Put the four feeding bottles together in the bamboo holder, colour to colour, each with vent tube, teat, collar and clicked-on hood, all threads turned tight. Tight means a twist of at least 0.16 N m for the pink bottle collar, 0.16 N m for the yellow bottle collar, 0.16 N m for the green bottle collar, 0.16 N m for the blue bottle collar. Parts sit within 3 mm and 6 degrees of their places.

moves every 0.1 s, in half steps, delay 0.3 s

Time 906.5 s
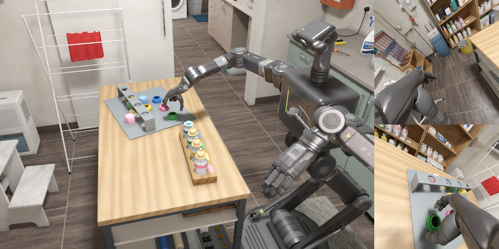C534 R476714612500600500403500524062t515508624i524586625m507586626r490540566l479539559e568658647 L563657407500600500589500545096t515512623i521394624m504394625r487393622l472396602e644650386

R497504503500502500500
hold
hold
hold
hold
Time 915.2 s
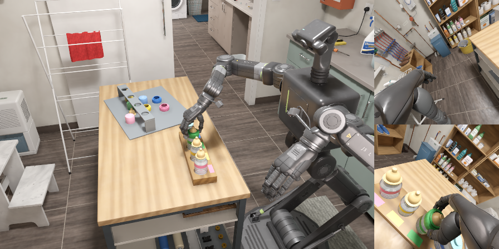C534 R502706542500600497408499461049t514514624i525578625m507579625r490543556l478542551e546661629 L563657407500600500589500545096t515512623i521394624m504394625r487393622l472396602e644650386

R500508500502628499500e443438387
R499508503504628499500e456418386
R500508504504630499500e470416396
R501508504502628499500e483416402
R501508504502628499500e494422415
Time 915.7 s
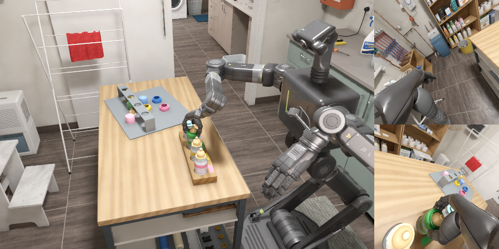C534 R501706542497600498428499570049t514514624i525578625m507580625r490543556l478542551e531657606 L563657407500600500589500545096t515512623i521394624m504394625r487393622l472396602e644650386

R501508504501630497500e500428419
R500506504499630498500e504452437 Le502502499
R499506503500628500500
R501506502500630500500t507551479
R501506504499628498500e495528521
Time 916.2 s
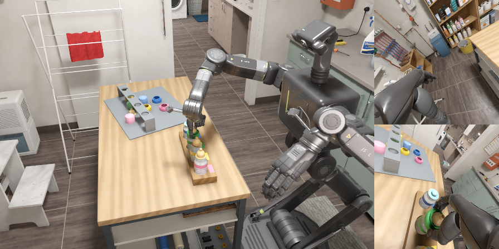C534 R501706542498600502529499596049t515514624i525578625m507579625r490543556l478542551e527637583 L563657406500600500589500545096t515512623i521394624m504394625r487393622l472396602e644650386

R501506504499630498500
R501506504500630500500
R503506501500628500500
R503506501497626499500
R501506502497610499500
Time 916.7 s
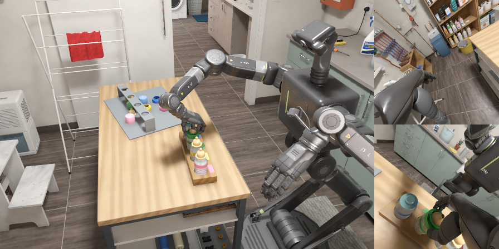C534 R502706542500600503598499518049t516514624i525578625m507579625r490543556l478542551e527638584 L563657407500600500589500545096t515512623i521394624m504394625r487393622l472396602e644650386

R501506502499588498500
R501506502499554498500
hold
hold
R501502502t505547483i496474493m499475492
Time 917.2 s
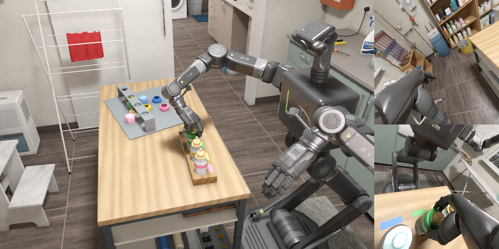C534 R502706542502600502578499438049t516514624i525578625m507579625r490543556l478542551e532638604 L563657407500600500589500545096t515512623i521394624m504394625r487393622l472396602e644650386

R501500502t502523496i498488498m499488498
R501496502t500499500i501500500m500500501
R501494502500498500500i501501500m500501500
R501496502499478503500t500499500i500502500m500502500
R500498500496450506500t500499500i500502500m500502500
R500500500497416503500t500498500i500504500m500504500
